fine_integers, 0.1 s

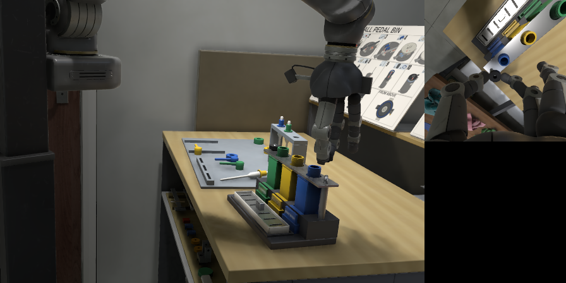R 300 -642 1015, -1 1 -100, 94 33 -1, 23, tips 0 -25 176, 30 95 176, 0 22 178, -30 95 176. Base. Camera -450 -1146 1234, 64 73 -24, 76 -65 6
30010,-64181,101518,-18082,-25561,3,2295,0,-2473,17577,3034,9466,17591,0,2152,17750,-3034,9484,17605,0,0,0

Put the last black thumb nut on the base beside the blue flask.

29363,-65159,100023,-17828,-25831,81,840,0,-1727,17365,3034,9450,17596,0,1079,17376,-3034,9573,17578,2,0,-2
